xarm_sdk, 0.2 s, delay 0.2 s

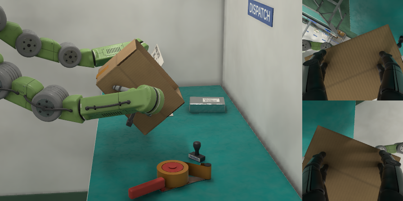R 591 -136 254, -11 94 -33, -88 6 46, 126, tips 18 -74 146, 18 74 147, -18 75 146, -18 -74 146. L 607 88 256, -23 -91 -33, 89 -6 -46, 126, tips 18 74 147, 18 -74 146, -18 -75 146, -18 74 146. Base. Camera 467 -1619 765, 12 94 -32, 99 -14 -2
right.set_servo_cartesian([591.2, -135.6, 254.1, 125.3, 55.4, -143.0])
right.set_gripper_position(850)
right.move_thumb(18.2, -73.7, 146.3)
right.move_index(18.4, 74.1, 146.9)
right.move_middle(-18.4, 74.9, 146.1)
right.move_ring(-18.4, -74.4, 146.4)
left.set_servo_cartesian([606.8, 88.4, 255.7, -126.0, 55.5, 134.9])
left.set_gripper_position(850)
left.move_thumb(18.4, 73.7, 146.6)
left.move_index(18.4, -73.6, 146.5)
left.move_middle(-18.4, -75.3, 145.9)
left.move_ring(-18.4, 74.4, 146.0)
base.move(0.0, 0.0, 0.0)

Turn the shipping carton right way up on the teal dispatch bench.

right.set_servo_cartesian([597.2, -136.8, 235.6, 155.6, 53.8, -114.0])
right.set_gripper_position(847)
right.move_thumb(18.3, -73.2, 147.0)
right.move_index(18.4, 73.4, 146.9)
right.move_middle(-18.4, 72.8, 147.1)
right.move_ring(-18.4, -74.2, 147.1)
left.set_servo_cartesian([612.4, 88.3, 236.4, -155.4, 53.8, 106.6])
left.move_thumb(18.3, 73.6, 146.4)
left.move_index(18.4, -73.6, 146.3)
left.move_middle(-18.4, -73.6, 146.6)
left.move_ring(-18.4, 72.9, 146.6)
base.move(0.0, -0.1, 0.0)
